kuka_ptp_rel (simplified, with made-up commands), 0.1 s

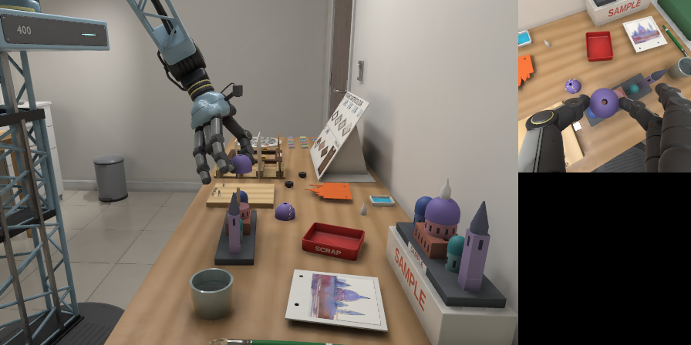R joints 38 80 53 131 39 -73 37, 624 57 171, 54 -16 -83, -28 -96 0, 47, tips 0 -37 175, 30 94 177, 0 34 178, -30 95 176. Torso joints 771. Base. Camera 912 -757 410, -27 92 -30, 96 28 -1

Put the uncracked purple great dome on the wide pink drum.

PTP_REL {A1 0.00, A2 0.56, A3 -0.83, A4 0.02, A5 -0.48, A6 -0.41, A7 0.70}
GRIP(32.5)
